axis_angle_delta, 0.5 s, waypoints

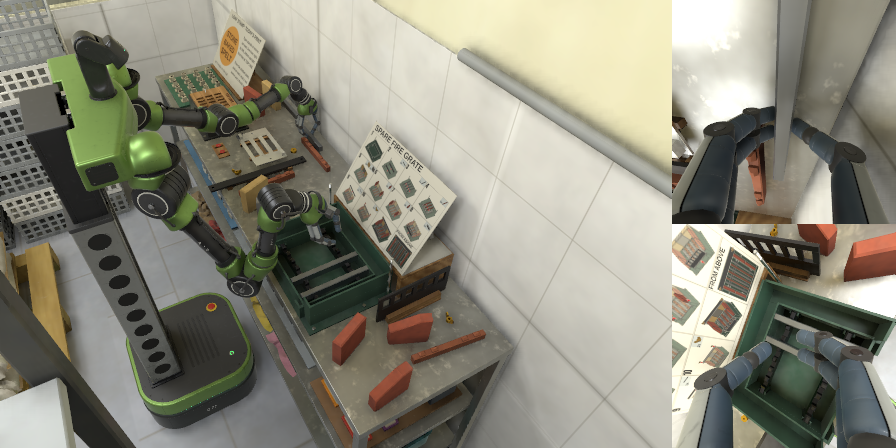R 483 -428 236, 43 -26 -87, -84 -46 -28, 27, tips 0 -22 145, 12 22 147, -12 22 147. L 782 346 18, -9 -21 -97, 100 -2 -9, 12, tips 0 15 145, 12 -15 146, -12 -15 146. Base. Camera 20 -1270 1247, 34 61 -71, 88 -48 1

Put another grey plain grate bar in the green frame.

right position: 0.0 0.0 0.0; rotation: 1.00 0.00 0.04 0.1; gripper: 2.7; thumb: 0.0 0.1 0.0; index: 0.0 0.1 -0.1; middle: 0.0 0.1 -0.1
left position: -0.2 0.1 2.0; rotation: 0.26 -0.51 -0.82 0.5; gripper: 0.0; thumb: 0.0 -2.0 -1.0; index: 0.0 1.7 -0.7; middle: 0.0 1.5 -0.6
base: 0.0 0.0 0.0
